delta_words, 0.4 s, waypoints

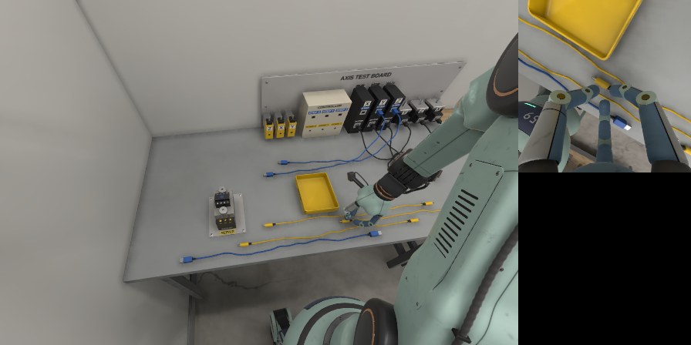R 304 651 298, -21 98 -3, 97 21 12, 19, tips 0 -17 146, 15 9 147, -15 9 147. Base. Head -8 54. Camera 1542, 0 81 59, 100 0 0

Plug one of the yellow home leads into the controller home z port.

R left 8 down 18 away 1 tipaway 1 ccw 1 tipright 4 open 1t500500500i501500500m501500500 B500500500
